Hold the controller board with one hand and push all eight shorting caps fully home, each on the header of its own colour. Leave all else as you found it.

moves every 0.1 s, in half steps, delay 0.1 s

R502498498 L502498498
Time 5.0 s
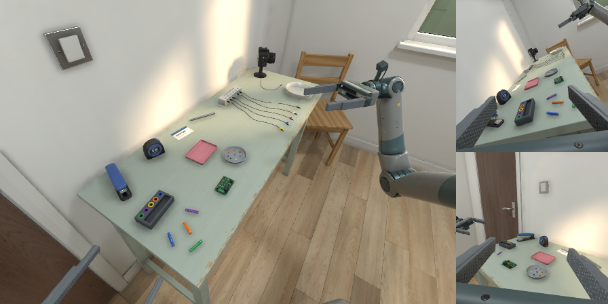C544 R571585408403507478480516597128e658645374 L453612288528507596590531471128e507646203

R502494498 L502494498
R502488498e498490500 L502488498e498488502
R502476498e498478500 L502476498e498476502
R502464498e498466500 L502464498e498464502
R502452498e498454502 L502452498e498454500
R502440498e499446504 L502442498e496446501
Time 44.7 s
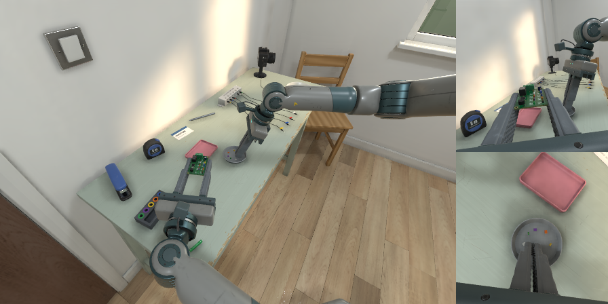C544 R510639397464593499498500600004e619571387 L482606354509500600600500491044e547604240

R476400446500502500500
R463390420500504500500
R455384403500506500500
R451386394500506500500
R448388388500506500500
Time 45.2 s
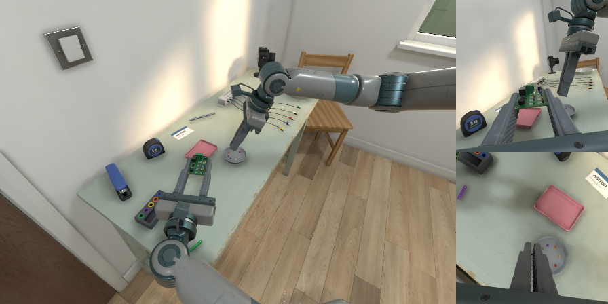C544 R503617382464593501501500600004e611566388 L482606354509500600600500491044e547604240

R447392384500506500500
R444398381500506500500
R443406375500508500500
R442412373500508500500e390480444
R443422377e393480439
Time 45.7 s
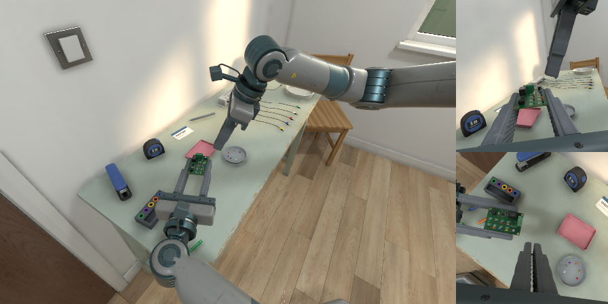C544 R491597358464593503506500600004e592561381 L482606354509500600600500491044e547604240

R448434388500506500500e403480439
R462458416
R476482446
R488498472500502502500
R497504484
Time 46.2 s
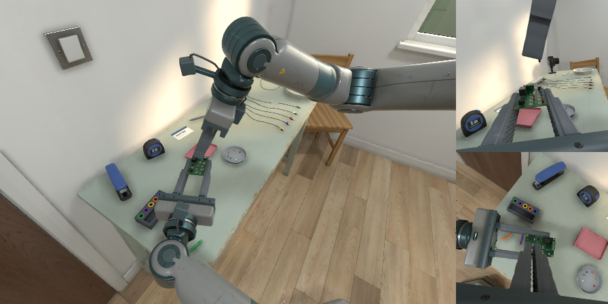C544 R482589342464593504509500600004e578559372 L481606354509500600600500491044e547604240

hold
R501500496
hold
hold
R500508498
R500518498
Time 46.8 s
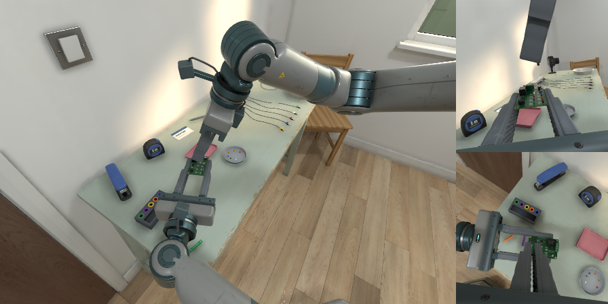C544 R482590341463593504510500600004e578560372 L481606354509500600600500491044e547604240

R500532500
R500538500
R502538500
R502534498
R503524497
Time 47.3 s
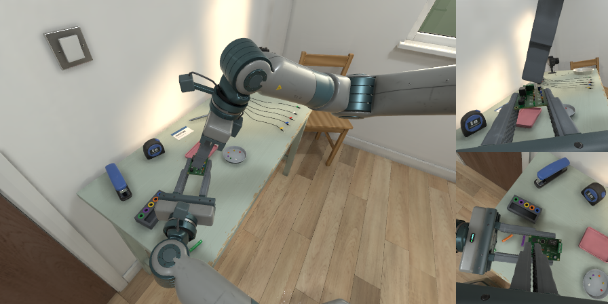C544 R482597342463593504510500600004e580563371 L481606354509500600600500491044e547604240

R502514498
hold
hold
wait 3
R502500500
R504502499
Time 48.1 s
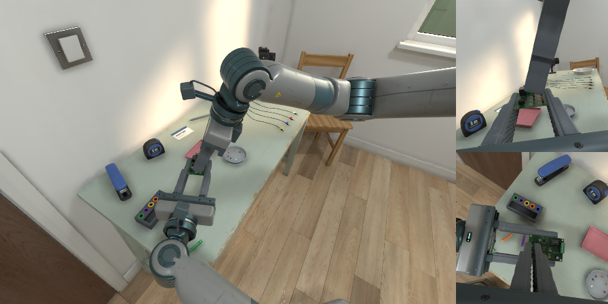C544 R482600342463593504510500600004e580564371 L481606354509500600600500491044e547604240

R504504499
hold
R502502498
R502502498
R502504498
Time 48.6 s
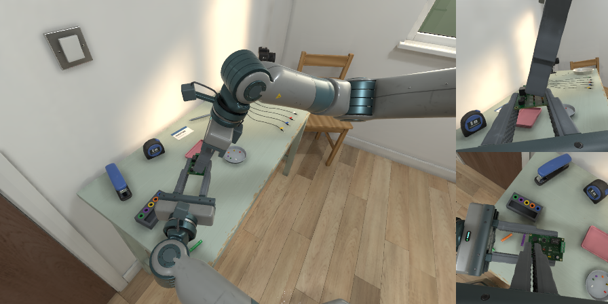C544 R482600342463593504510500600004e581564371 L481606354509500600600500491044e547604240

R502504498
R502504500
R502506500
hold
hold
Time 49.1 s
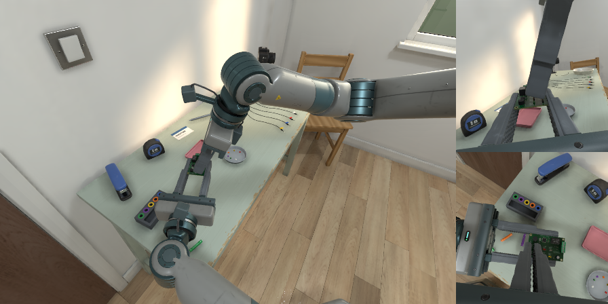C544 R482601342463593504510500600004e581565371 L482607354509500600600500491044e547604240

hold
R500498498
R500498498500500500510
R500498498500500500508
hold
R502498498
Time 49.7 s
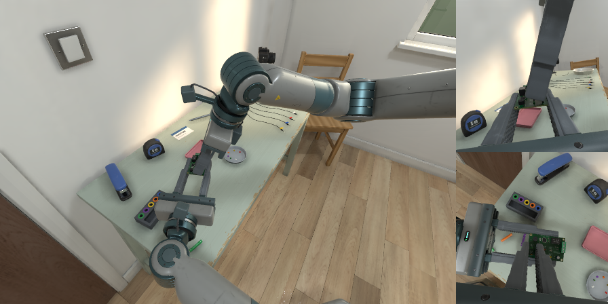C544 R482601342463593504510500600012e581565371 L481606354509500600600500491044e547604240

hold
R502492498
R502488498
R502486498
R504488499
hold
R504496499
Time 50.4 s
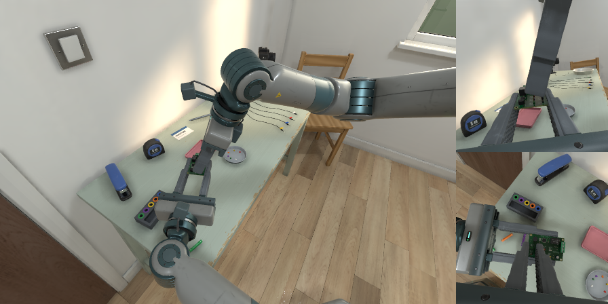C544 R482600342463593504510500600012e581564371 L481606354509500600600500491044e547604240

hold
R502498498502500500488
hold
hold
hold
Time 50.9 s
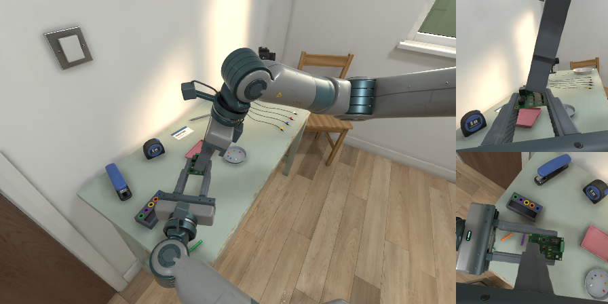C544 R482600342464593504510499600000e580564371 L481606354509500600600500491044e547604240

R502500498
R502506498
R502510498
R502512498
R502510498
R502512500
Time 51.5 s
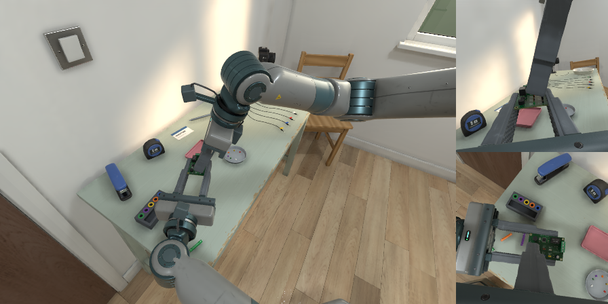C544 R482601342463593504509499600000e581564371 L481607354509500600600500491044e547604240

R502510500
hold
hold
R502484502
R506462509500504498500
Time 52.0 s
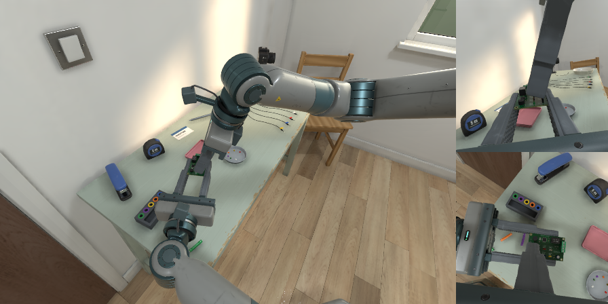C544 R482601342463593504509499600000e581565371 L481607354509500600600500491044e547604240

R518454545497528497500
R532460585496554493516
R546490623496578491500e523470540
R552518640496588491515e532474544
R553552644499588494500e540494536
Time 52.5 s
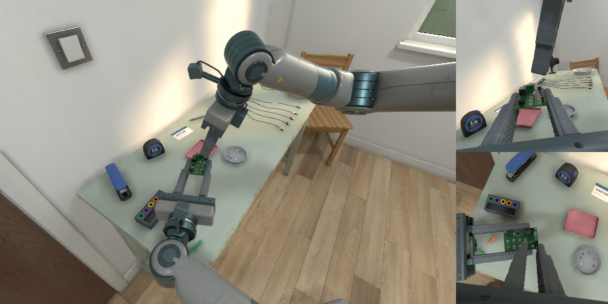C544 R489597359471595514545501589021e584560377 L482606354509500600600500491044e547604240

R551576634502584498500e541502530
R546598621504576499500e541514518
R542608612504570501500
R540618602507564503500
R536620593507558505500
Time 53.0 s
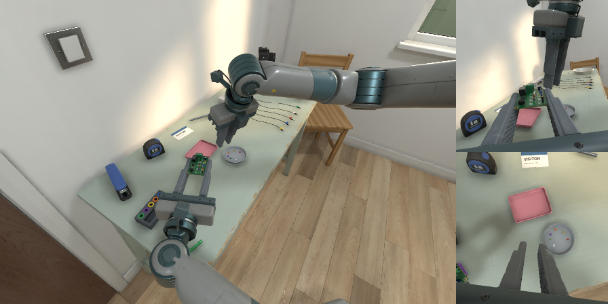C544 R498617385484595527585499552021e593563380 L482606354509500600600500491044e547603240

R530612575507548505500
R522598557507536505500
R513576532505522503500
R507558513
R503536503
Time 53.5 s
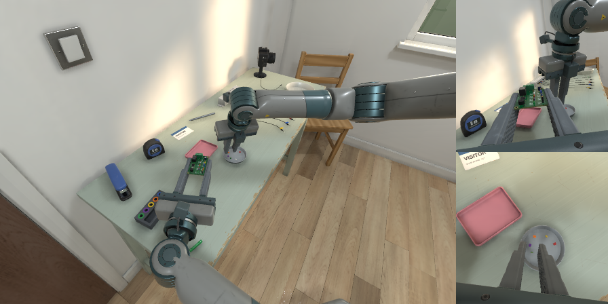C544 R503637397490594534596500529021e595570377 L482606354509500600600500491044e547603240

R502520498
hold
hold
R500498498
hold
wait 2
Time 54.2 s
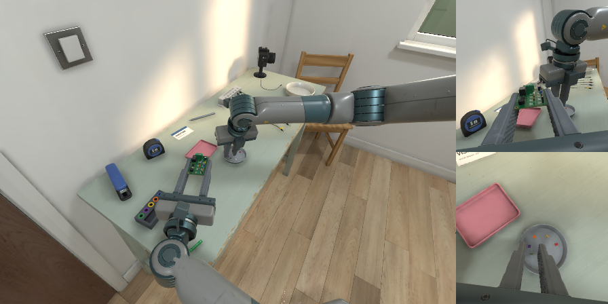C544 R503640397490593534596500529021e595571376 L482606354509500600600500491044e547603240

R502498498500486500490
R501500496500474500500
R503504497500476500500
R502506498
R502508498500494500500
R500508498
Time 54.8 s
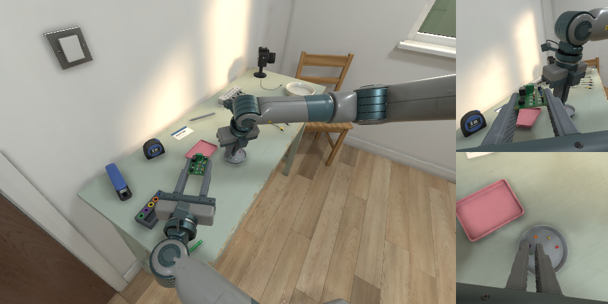C544 R503640397486593533592500540011e598571378 L482606354509500600600500491044e547603240

R501506496
R502504498
hold
hold
hold
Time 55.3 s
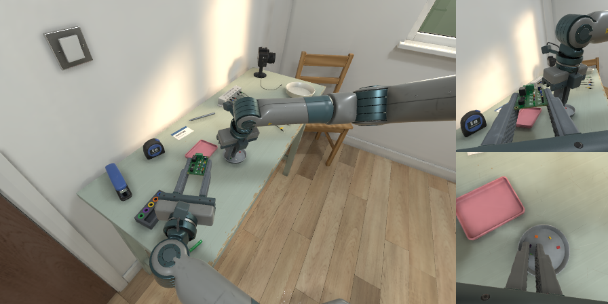C544 R503642397485593533591500541011e598572377 L482606354509500600600500491044e547603240

R501496496500500500489
hold
hold
R500498498
hold
hold
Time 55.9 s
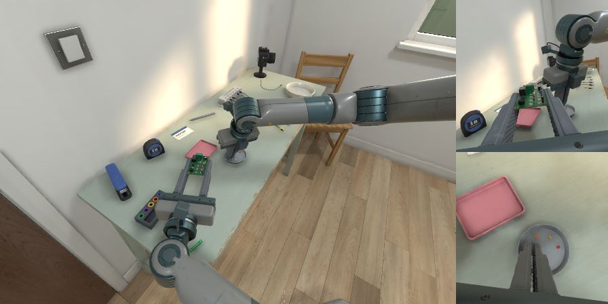C544 R503642396486593533591500541004e598572377 L482606354509500600600500491044e547603240

hold
R502474498
R501448494500498500500
R493414477500488500500
R485392456498478498500
